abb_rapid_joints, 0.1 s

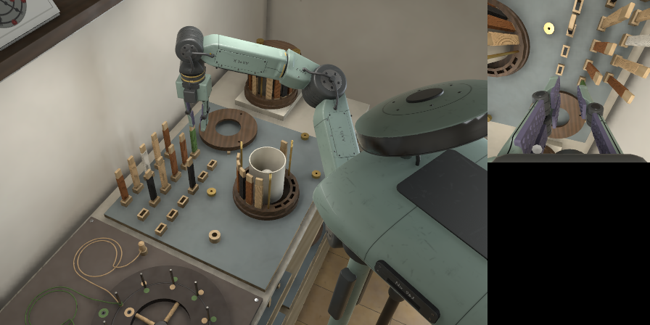R joints 34 120 -77 81 -60 106 103, 719 121 1077, -1 0 -100, 74 67 -1, 24. Torso joints 601. Base. Camera -141 603 1916, 56 -42 -72, -60 -80 0
MoveAbsJ [33.6,120.4,-77.1,80.7,-60.1,106.2,103.0], vmax, fine, tool0;
g_MoveTo 24.0;
Set_torso [600.7];
Set_base [0.0,0.0,0.0];

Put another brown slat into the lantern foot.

MoveAbsJ [26.9,120.3,-83.1,74.5,-61.7,103.4,113.4], vmax, fine, tool0;
Set_base [-0.2,-0.2,0.0];
